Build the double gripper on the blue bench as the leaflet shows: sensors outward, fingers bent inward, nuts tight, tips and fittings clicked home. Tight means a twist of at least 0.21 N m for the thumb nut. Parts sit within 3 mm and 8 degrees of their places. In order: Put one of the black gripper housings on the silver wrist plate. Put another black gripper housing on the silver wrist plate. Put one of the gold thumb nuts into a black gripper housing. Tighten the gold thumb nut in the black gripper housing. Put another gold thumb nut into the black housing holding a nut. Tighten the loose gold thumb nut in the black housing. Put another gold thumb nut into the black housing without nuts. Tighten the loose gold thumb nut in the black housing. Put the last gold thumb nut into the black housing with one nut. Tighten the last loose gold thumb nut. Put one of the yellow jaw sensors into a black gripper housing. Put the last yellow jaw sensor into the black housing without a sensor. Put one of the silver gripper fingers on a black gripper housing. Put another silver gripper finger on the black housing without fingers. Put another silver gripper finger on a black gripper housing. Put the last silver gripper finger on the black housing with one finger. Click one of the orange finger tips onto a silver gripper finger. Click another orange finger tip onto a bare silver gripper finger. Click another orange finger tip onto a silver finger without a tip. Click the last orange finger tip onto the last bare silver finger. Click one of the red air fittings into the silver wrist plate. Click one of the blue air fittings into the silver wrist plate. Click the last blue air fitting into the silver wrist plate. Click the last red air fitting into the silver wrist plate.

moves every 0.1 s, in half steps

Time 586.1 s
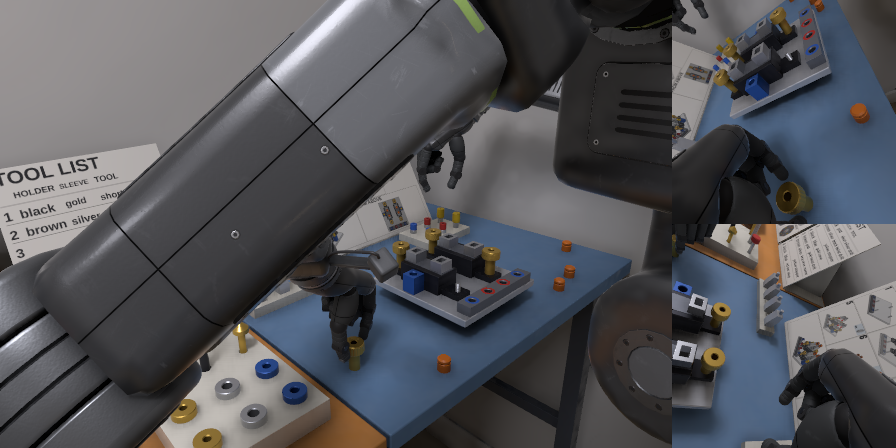C521 R547569479500600500403500477021t515522624i515573625m506544574r490540566l478539560e630533441 L502596390500600500449500414023t515479624i515426625m506456574r490460566l478461559e467536296

hold
Lt500495500i500505500
hold
Li500505500
Lt500496500i500505500
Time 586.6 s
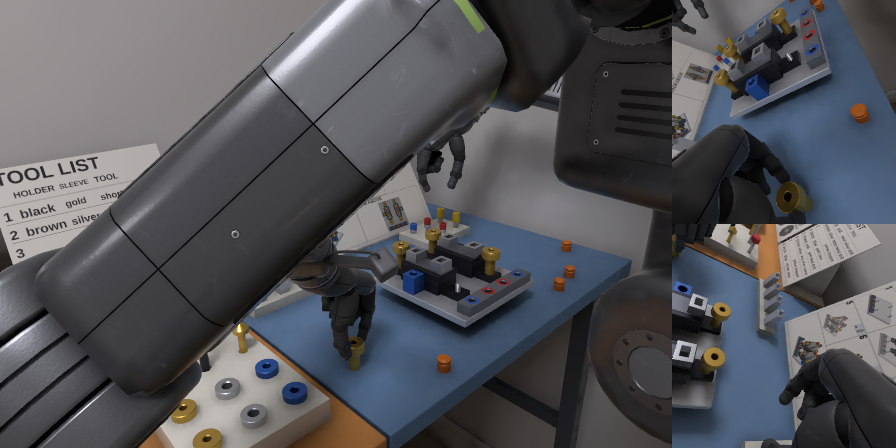C521 R547569479500600500403500477021t515522624i515573625m506544574r490540566l478539560e630533441 L502596390500600500449500414016t515475624i515431625m506456574r490460566l478461559e467536296

Li500505500
Lt500496500i500505500
Lt500498499i500503499
Lt500491498i501509498m500500499r500500498l500500499
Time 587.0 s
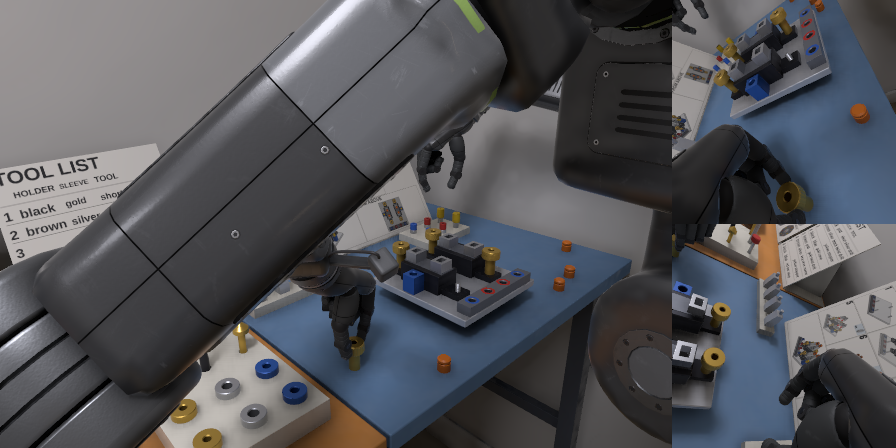C521 R547569479500600500403500477021t515522624i515573625m506544574r490540566l478539560e630533441 L502596390500600500449500414013t515474624i515434626m506456574r490460566l478461559e467536296

Lt501485496i502515495m500500497r500500497l501500497
Lt502483495i503516495r500500497
Lt502482495i503517495m500500497r500500497l501499497
Lm500500497r500500497
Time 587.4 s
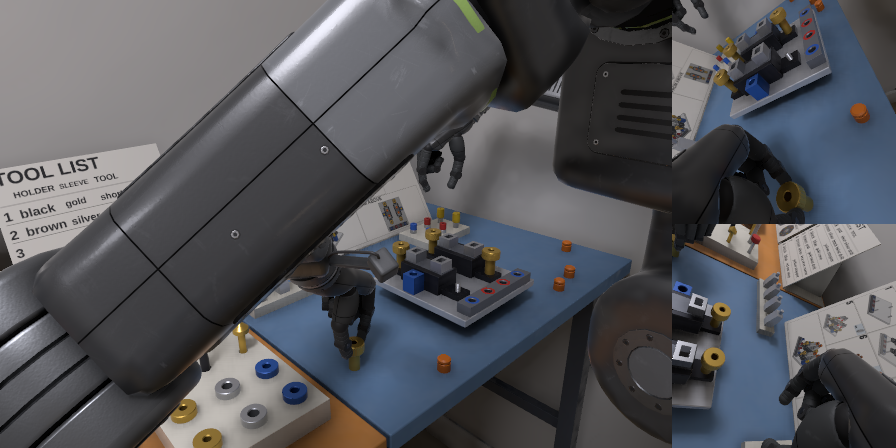C521 R547569479500600500403500477021t515522624i515573625m506544574r490540566l478539560e630533441 L502596390500600500449500414012t515472624i516435625m506456570r490460562l479460556e467536296

Lm500500497r500500497l500500498
Lm500500497r500500497l500500498
hold
L502496499t502483495m500500497r500499497l500499498
L502484499
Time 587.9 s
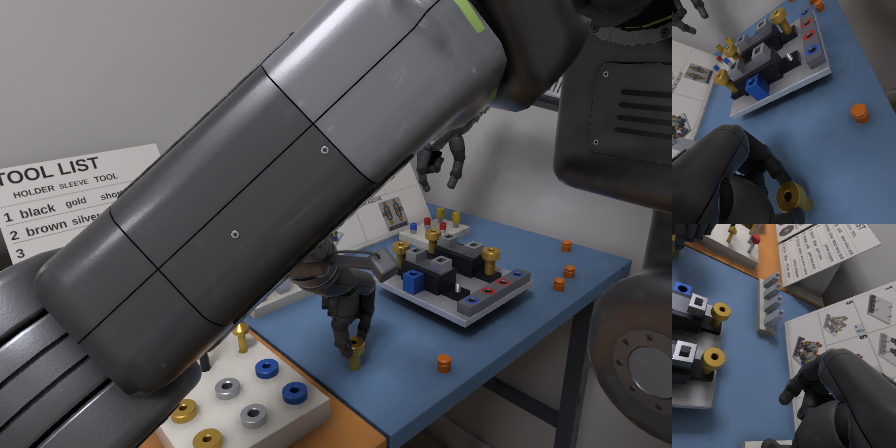C521 R547569479500600500403500477021t515522624i515573625m506544574r490540566l478539560e630533441 L502596390500600500449500414012t515472624i516435625m507456566r490460558l479460553e467536296

L504468502m500500497l500499498
L517450512m500499498r499499499
L538438523
L568432545
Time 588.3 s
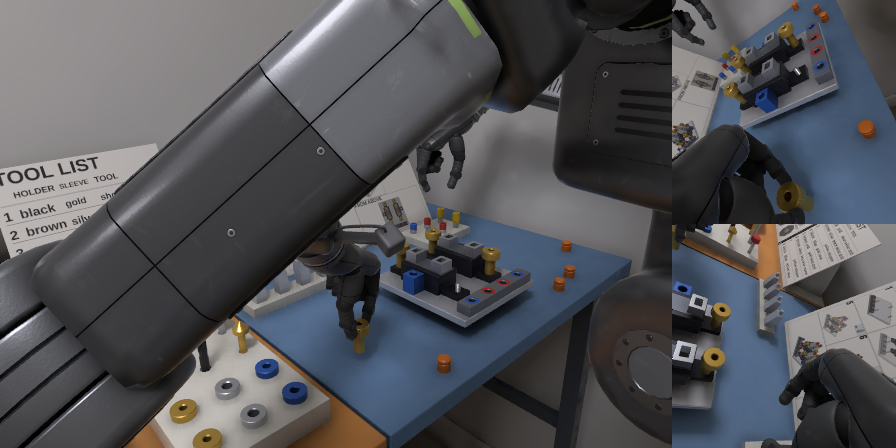C521 R547569479500600500403500477021t515522624i515573625m506544574r490540566l478539560e630533441 L505588392500600500449500414012t515472624i516435625m507455563r490459557l478459551e467536299

L595432561r500498499
L613440573
L616446578
L615462576
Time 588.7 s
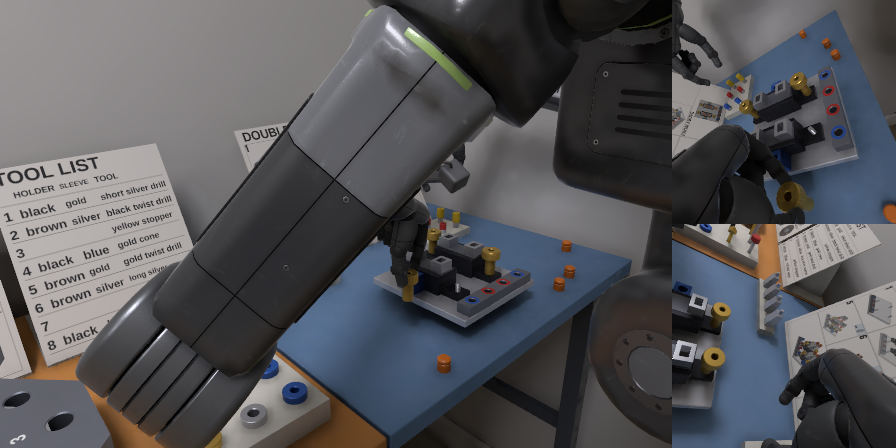C521 R547569479500600500403500477021t515522624i515573625m506544574r490540566l478539560e630533441 L525577405500600500449500414012t515472624i516435625m507455563r490457556l478459551e475549320

L610474573
L589498556
L562514537
L530524517
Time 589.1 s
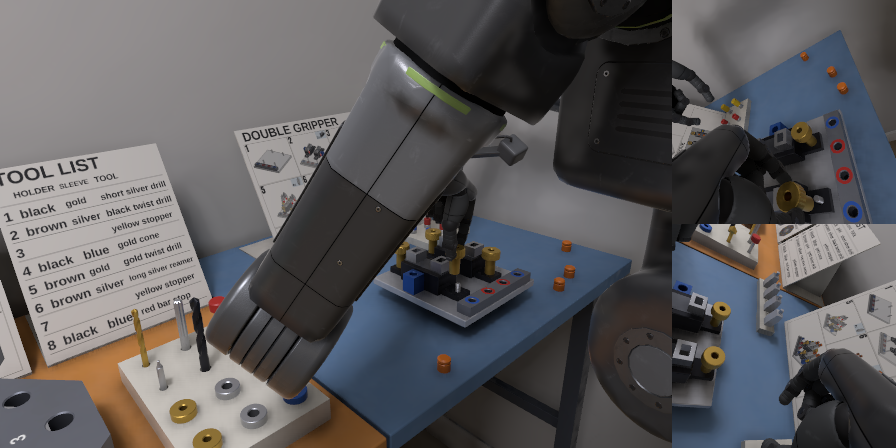C521 R548569479500600500403500477021t515522624i515573625m506544574r490540566l478539560e630533441 L543576417499600499449499414012t515472624i516435625m507455563r490457556l478459551e487556339

L508522504
hold
hold
L500498497
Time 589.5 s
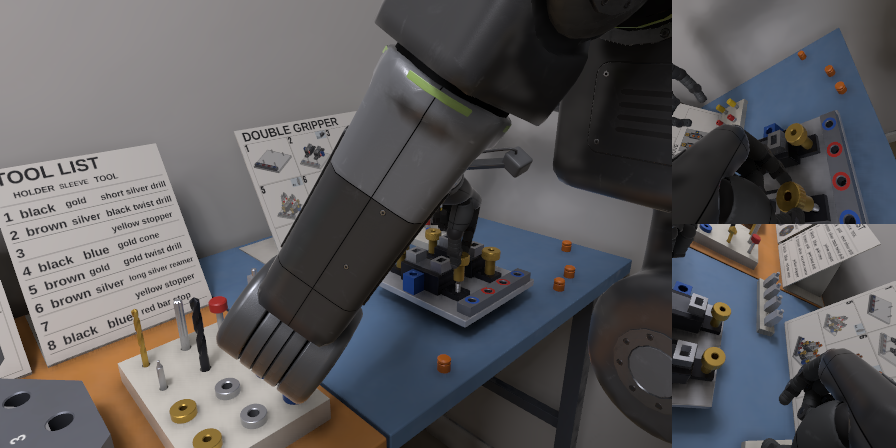C521 R548569479500600500403500477021t515522624i515573625m506544574r490540566l478539560e630533441 L544579418499600500449499414012t515472624i516435625m507455563r490457556l478459551e488557338

hold
hold
L500500497502500499500
L499502496504500499500
L498504494
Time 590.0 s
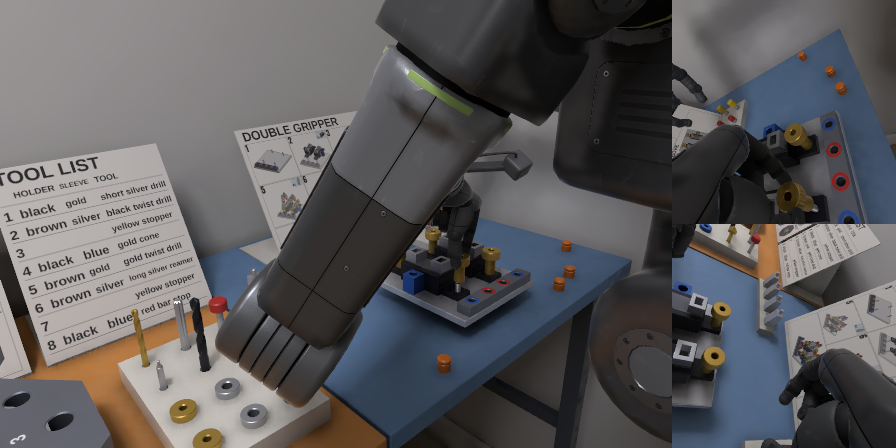C521 R548569479500600500403500477021t515522624i515573625m506544574r490540566l478539560e630533441 L544579418500600501449501414012t515472624i516435625m507455563r490457556l478459551e488557337

L499506496
L500508497
L502508499
L500508497t503483495
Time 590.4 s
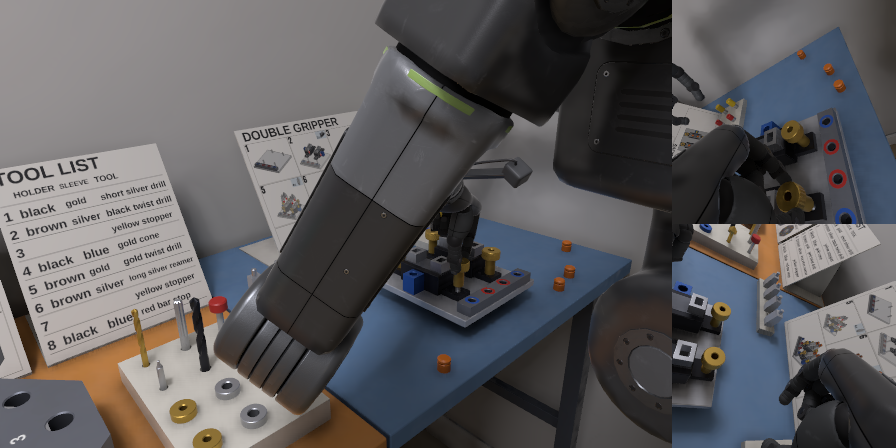C521 R548569479500600500403500477021t515522624i515573625m506544574r490540566l478539560e630533441 L544581418500600502449501414012t515472624i516435625m507455563r490457556l478459551e488557336

L500508497
L500508497
hold
L500498497
hold
